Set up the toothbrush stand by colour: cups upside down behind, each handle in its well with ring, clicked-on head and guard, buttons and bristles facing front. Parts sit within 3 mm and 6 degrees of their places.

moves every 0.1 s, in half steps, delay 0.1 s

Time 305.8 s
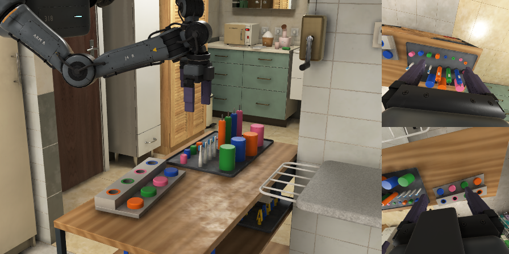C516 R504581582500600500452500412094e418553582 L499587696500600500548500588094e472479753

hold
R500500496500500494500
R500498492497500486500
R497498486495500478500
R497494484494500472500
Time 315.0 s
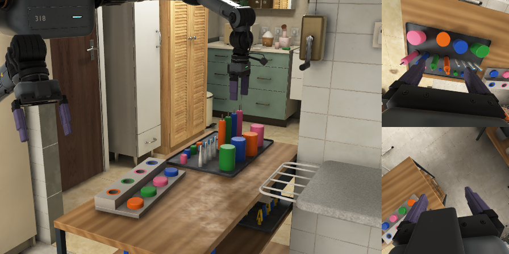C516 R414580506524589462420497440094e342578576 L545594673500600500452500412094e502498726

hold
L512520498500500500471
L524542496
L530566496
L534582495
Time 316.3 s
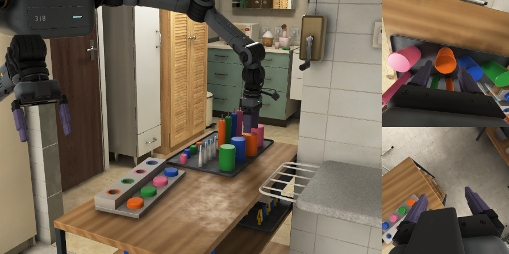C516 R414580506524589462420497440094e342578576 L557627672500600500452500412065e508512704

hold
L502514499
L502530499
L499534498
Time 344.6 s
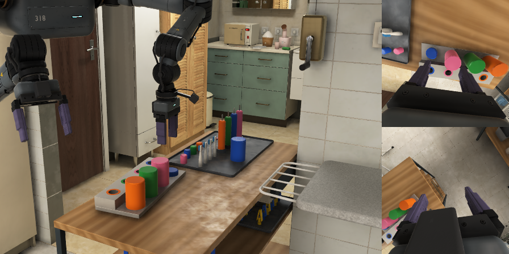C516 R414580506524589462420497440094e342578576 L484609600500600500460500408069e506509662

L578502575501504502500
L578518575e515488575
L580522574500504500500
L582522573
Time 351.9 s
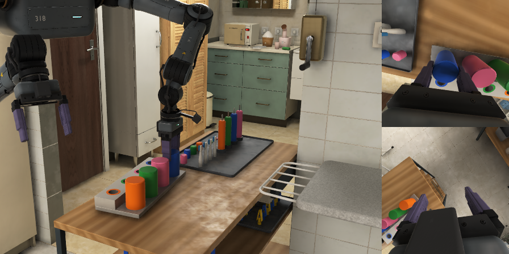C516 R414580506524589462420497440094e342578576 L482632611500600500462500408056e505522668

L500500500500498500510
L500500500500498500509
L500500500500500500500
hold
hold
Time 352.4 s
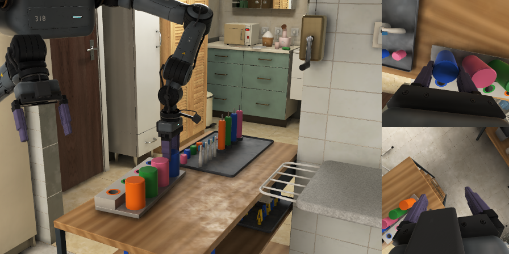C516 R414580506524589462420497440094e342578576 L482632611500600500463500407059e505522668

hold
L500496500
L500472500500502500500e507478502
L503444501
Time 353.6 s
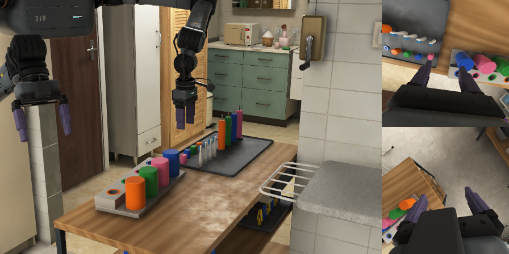C516 R414580506524589463420497440094e342578576 L498609632500600500458500409065e510505698

L564494588
L564494588500504500500
L564496588500504500500
L563496586500504500500
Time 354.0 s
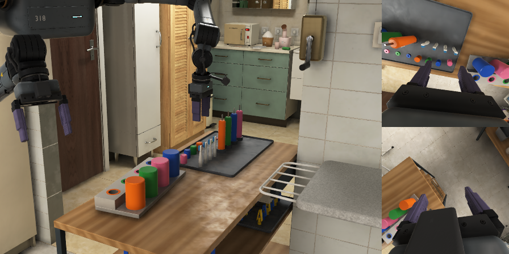C516 R414580506524589463420497440094e342578576 L512607651500600500455500411065e505502718

L564494588
L561494585502504499500
L551500569
L538506550500502500500
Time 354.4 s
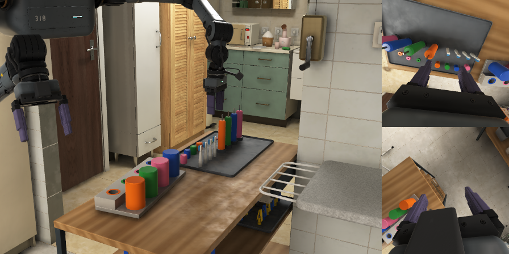C516 R414580506524589463420497440094e342578576 L525606670500600500453500412065e499501729

L524510532
L512512517
L504510505
hold
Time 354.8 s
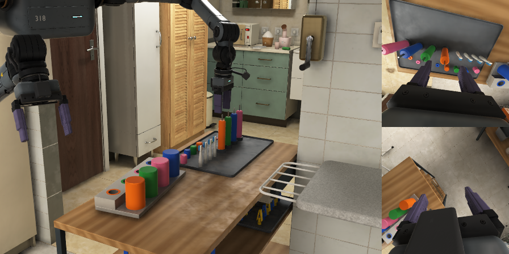C516 R414580506524589462420497440094e342578576 L530609676500600500452500412065e498502731

hold
hold
L500500500500500500475
hold
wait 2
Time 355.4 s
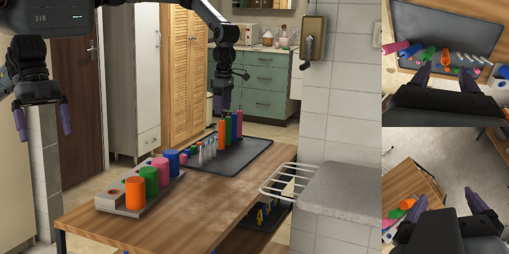C516 R414580506524589462420497440094e342578576 L530609676500600500452500412063e499502731

hold
hold
L500508500
L500524500
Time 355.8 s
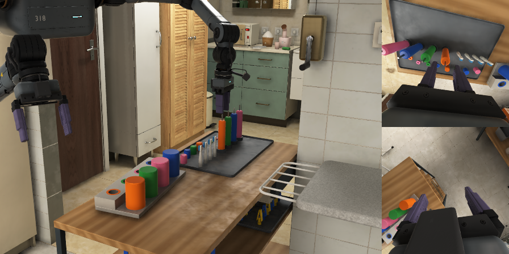C516 R414580506524589462420497440094e342578576 L530609676500600500452500412040e499502731

L498544501e511504482
L498558501
L501554497
L500544500
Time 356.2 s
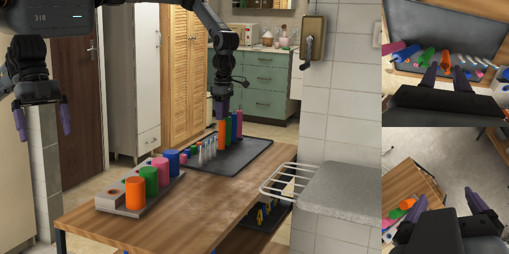C516 R414580506524589462420497440094e342578576 L530619676500600500452500412040e501504726

L501528502
L500518500
L500510500
hold
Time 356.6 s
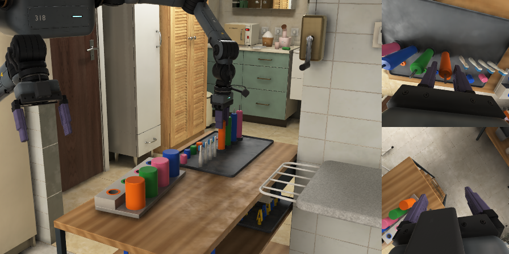C516 R414580506524589462420497440094e342578576 L530625676500600500452500412040e502506724

L500500500
hold
hold
L500500500500500500460
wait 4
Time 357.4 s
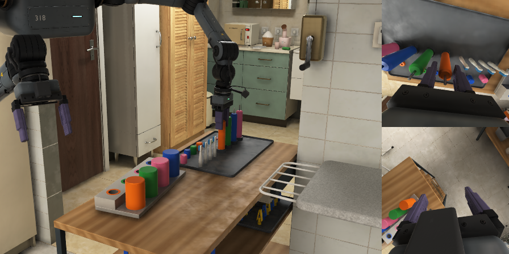C516 R414580506524589462420497440094e342578576 L530625676500600500452500412032e502506724

hold
hold
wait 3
L500472500
L500442500
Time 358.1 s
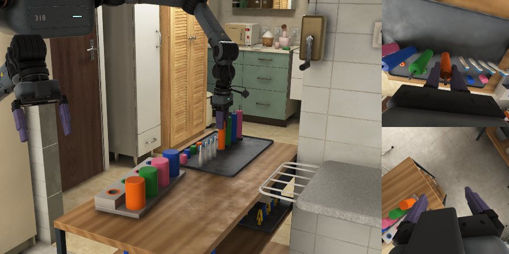C516 R414580506524589462420497440094e342578576 L529625676500600500452500412027e502505725

L498418494500498500500
L489406485
L478404472500498500500
L469410460
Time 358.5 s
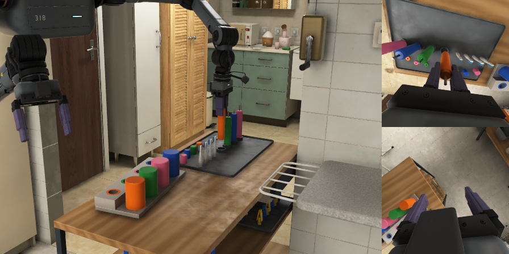C516 R414580506524589463420497440094e342578576 L528606674500600500453500412027e498500731

L460424444501498502500
L452438434501498502500
Re500502500 L445452426500498500500e525484456
L441464421500498500500
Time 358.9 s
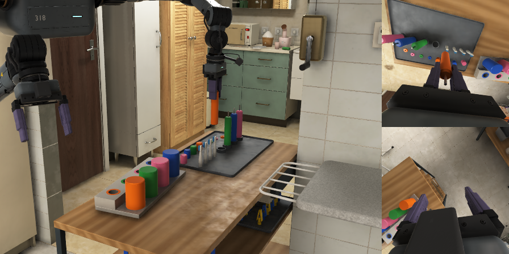C516 R414580506524589462420497440094e342578576 L519590661500600500454500411027e501497726

L438474418500498500500
L436484416501498502500e531484424
L437492416501498502500e530476414
L439494415500498500500e525470405
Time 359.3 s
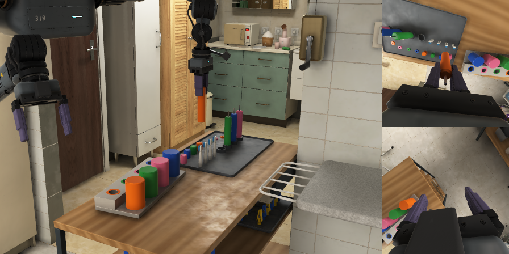C516 R414580506524589462420497440094e342579576 L505585643500600500456500410027e508493709

L437498416500498500500e519476401
L437502416498498501500e512486399
L436506416498498501500
L437508416500498500500
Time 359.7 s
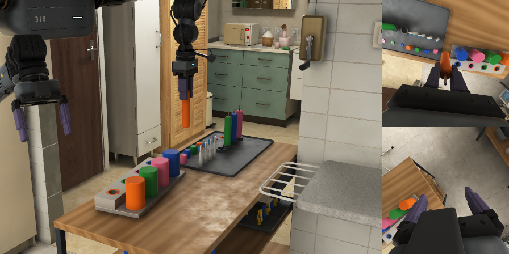C516 R414580506524589462420497440094e342578576 L491585625500600500457500410027e511490687

L437510416500498500500
L437510416500498500500
L437512416500498500500e480508399
L438514418498498501500e471508402
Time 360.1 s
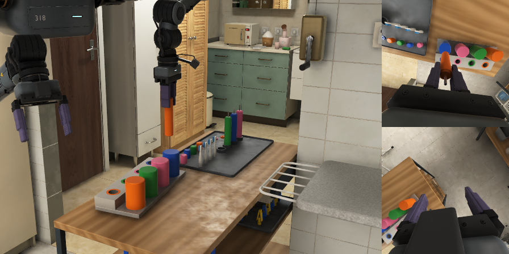C516 R414580506524589462420497440094e342578576 L477588606500600501459501409027e508492663

L438516418498498501500e466510406
L438518418500498500500
L437518416500498500500
L438522418500498500500
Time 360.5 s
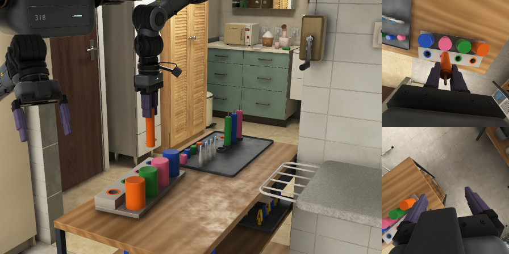C516 R414580506524589462420497440094e342578576 L464592588500600501460501408027e498496642

L439526419500498500500
L439528419498498501500
L442534423498498501500
L446542428
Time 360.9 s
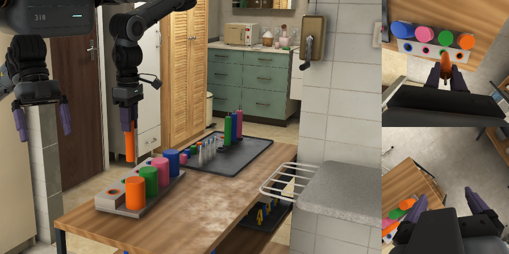C516 R414580506524589462420497440094e342578576 L450598570500600501462500408027e484502625

L460544446499498498500
L476540466
L490532482
L495522491498500501500
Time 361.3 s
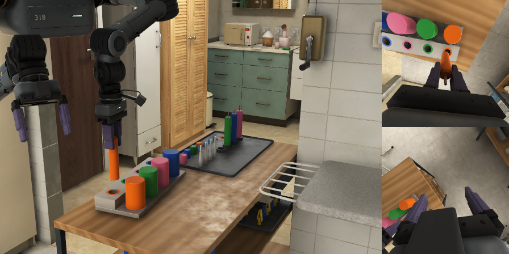C516 R414580506524589462420497440094e342578576 L442607559500600501463501407027e473508617

L499510496
L500502500
hold
hold
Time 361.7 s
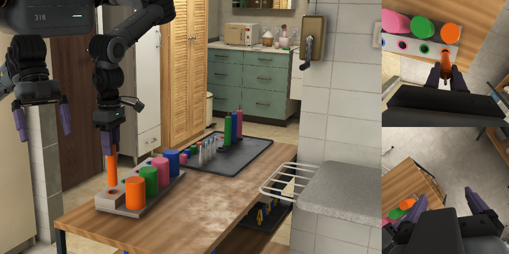C516 R414580506524589462420497440094e342578576 L442609559500600500463500407027e473509617

L502510499
L502520499
L500524500
L500522500
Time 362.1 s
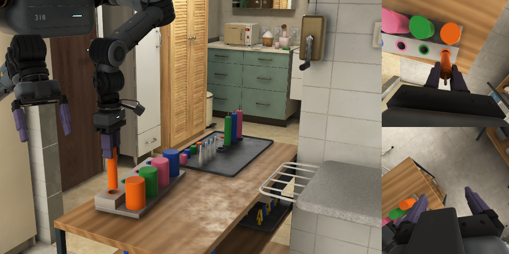C516 R414580506524589462420497440094e342578576 L442612559500600500463500407027e473510617

L500522500
L500524500
L500526500
L498530501e490512495
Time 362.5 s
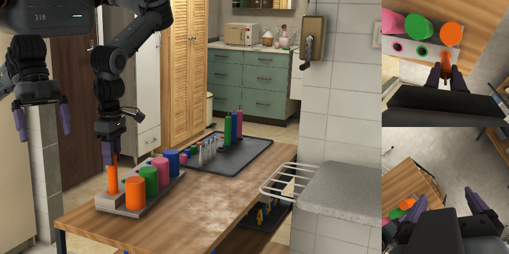C516 R414580506524589462420497440094e342578576 L442618559500600500463500407027e471515617

L500524500
L502516499
hold
L500502500
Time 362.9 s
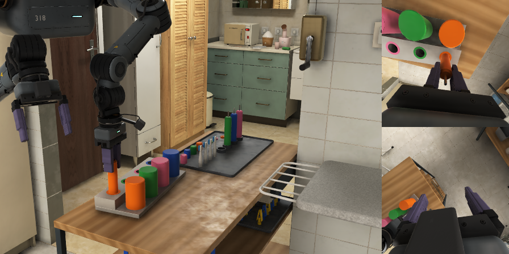C516 R414580506524589462420497440094e342578576 L442622559500600500463500407027e469516616

hold
hold
L500500500500500500513
hold
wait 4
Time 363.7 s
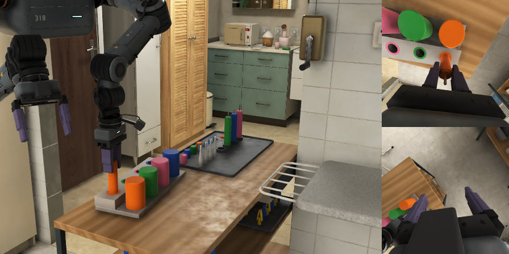C516 R414580506524589462420497440094e342578576 L442622559500600500463500407040e469516616

L500486500
L500458500
L502428499
L500404500500502500500
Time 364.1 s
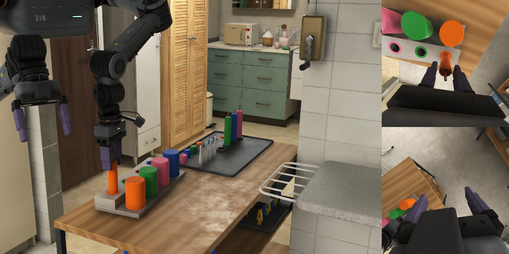C516 R414580506524589462420497440094e342578576 L442616559500600500463500407040e472511617

L509402514e534434512
L527416537e548422530
L547444562503502501500e562440546
L557478580e570468563
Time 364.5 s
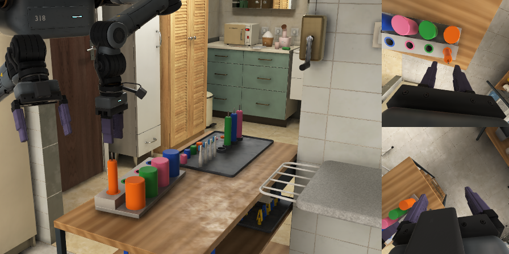C516 R414580506524589462420497440094e342578576 L446596564500600499462500408040e483497623

L562502589500502500500
L565508590500502500500
L566508589
L564508588502502499500
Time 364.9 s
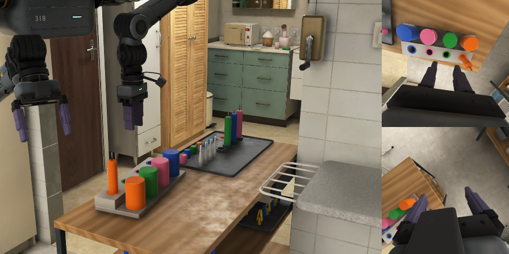C516 R414580506524589463420497440094e342578576 L460596583500600500460500408040e498495641

L564508588502504499500
L566510589
L565510590
L565508590500502500500
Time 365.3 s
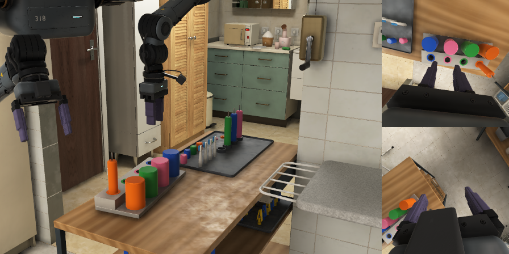C516 R414580506524589463420497440094e342578576 L474598603500600500459500409040e507495662

L564508588
L564508588500502500500
L564508588
L566508589500502500500
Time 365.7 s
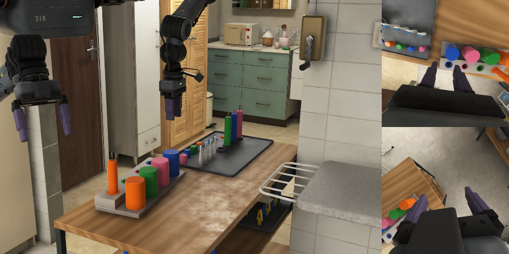C516 R414580506524589463420497440094e342578576 L488600622500600500457500410040e511495686

L566508587500502500500
L564508588502502499500
L565508590502502499500
L565508590500502500500
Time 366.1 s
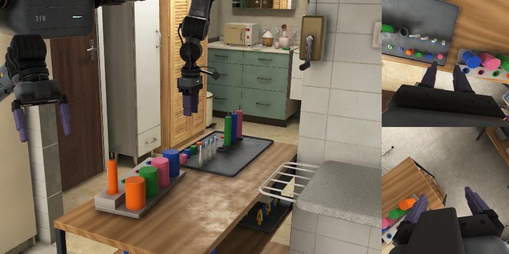C516 R414580506524589463420497440094e342578576 L502601642500600500456500410040e508496708

L564510588500502500500
L566508587
L566508589500502500500
L565508590
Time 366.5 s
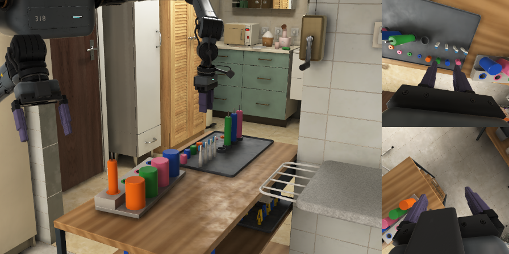C516 R414580506524589463420497440094e342578576 L515603659500600500455500411040e503497722

L564508588502502499500
L564508588
L556510578500502500500
L544512561
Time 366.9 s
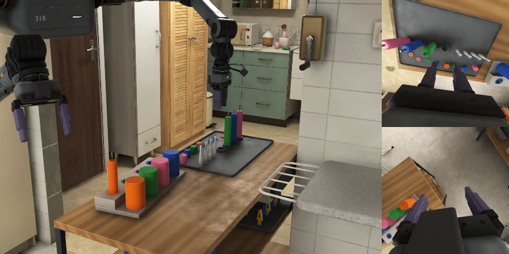C516 R414580506524589463420497440094e342578576 L531605681499600500453500412040e496499735

L531514540499502498500
L516516522
L508514510
hold
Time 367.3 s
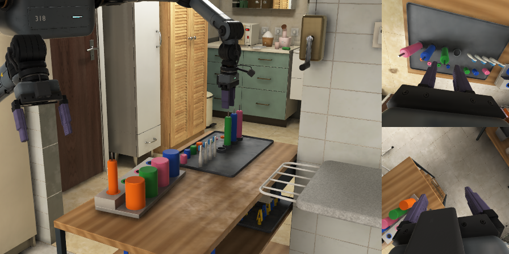C516 R414580506524589462420497440094e342578576 L536608689500600500452500412040e495500736

hold
hold
L499518498
L499536498
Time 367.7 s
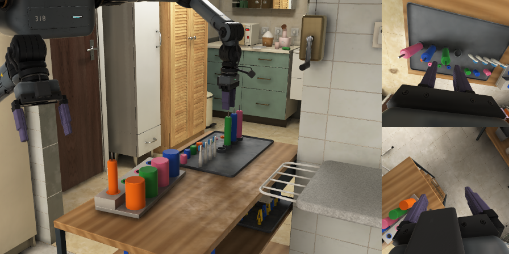C516 R414580506524589462420497440094e342578576 L537609689500600500452500412040e495500736

L497552499
L500558500
L500550500
L500536500
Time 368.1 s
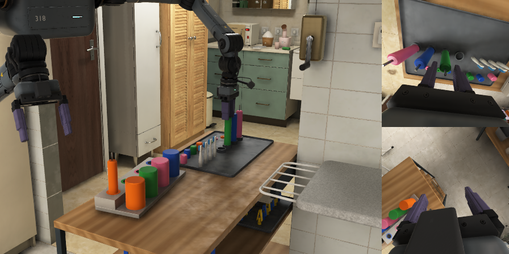C516 R414580506524589462420497440094e342578576 L536622689500600500452500412040e499503730

L500522500500500500500
L500514500
hold
L500502500
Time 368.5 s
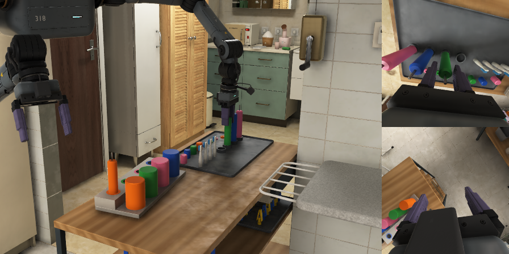C516 R414580506524589462420497440094e342578576 L536625689500600500452500412040e500504728

hold
hold
L500500500500500500460
hold
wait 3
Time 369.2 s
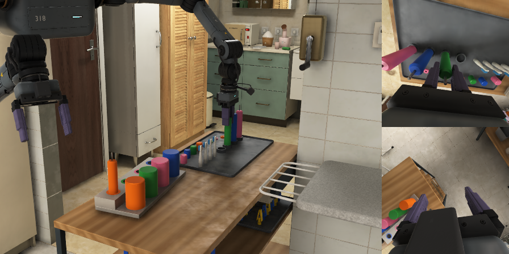C516 R414580506524589462420497440094e342578576 L536625689500600500452500412027e500504728

hold
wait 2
L500470500
L499440496500498500500
L487422481
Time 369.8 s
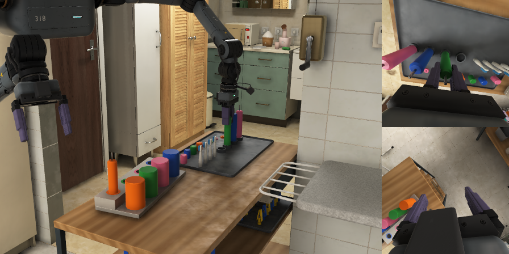C516 R414580506524589462420497440094e342578576 L536623689500600500452500412027e499503729

L470416462500498500500
L454426440
L444444428501498502500
L437458420
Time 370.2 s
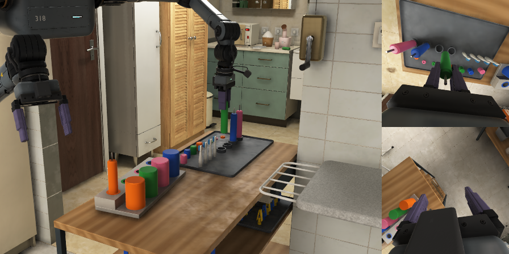C516 R414580506524589463420497440094e342578576 L529604679500600500454500411027e497499734

L434468417500498500500
L433474415500496500500
L432480413
L432482413e535490429
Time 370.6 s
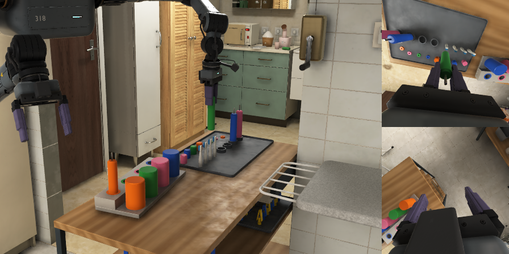C516 R414580506524589462420497440094e342578576 L514598661500600500456500410027e502499724

L430486414500498500500e534488421
L432488413500496500500
L432490413
L432490413499498503500
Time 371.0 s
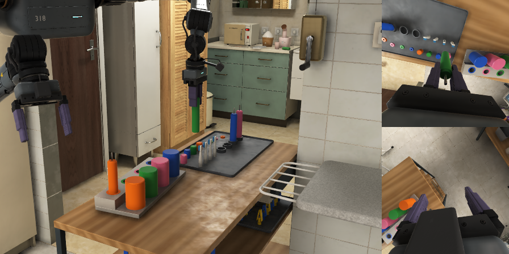C516 R414580506524589462420497440094e342578576 L501595644501600500457501410027e508497710

L432492413
L430494414500498500500e509498389
L430496412500496500500e502486381
L432498411e491480381
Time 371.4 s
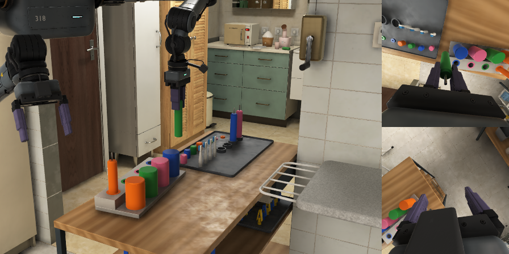C516 R414580506524589462420497440094e342578576 L484593623500600500459500409027e511496681

L434500413500498500500e485490387
L432502413500498500500e475504390
L432504413e468508395
L432512413498498501500
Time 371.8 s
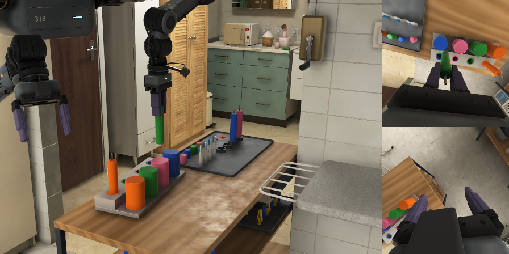C516 R414580506524589462420497440094e342578576 L469594603500600501461501408027e505496656

L433520415498496501500
L434532419
L441542425500498500500
L459546447
